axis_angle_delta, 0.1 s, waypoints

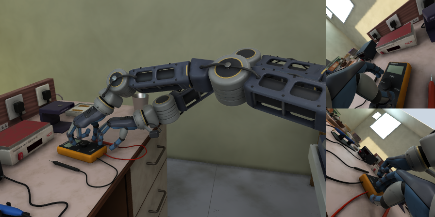R 898 14 37, 47 29 -84, 76 36 54, 24, tips 12 21 104, 18 58 105, 3 58 105, -10 58 102. L 966 35 54, 21 -6 -98, -63 -77 -9, 48, tips 12 -9 104, 20 -70 105, 5 -70 105, -8 -34 56. Camera 450 682 434, 34 -88 -34, -94 -35 -2

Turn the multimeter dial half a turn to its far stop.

right position: -0.1 0.0 -1.4; rotation: -0.17 0.75 -0.64 0.3; gripper: 2.4; thumb: 0.0 0.0 0.0; index: 0.0 0.0 0.0; middle: 0.0 0.0 -0.1; ring: 0.0 0.0 0.0
left position: 0.0 0.0 -1.3; rotation: 0.21 0.76 -0.62 0.8; gripper: 4.8; thumb: 0.1 0.0 0.1; index: 0.0 -0.1 0.0; middle: 0.0 0.0 0.0; ring: 0.0 0.0 0.0
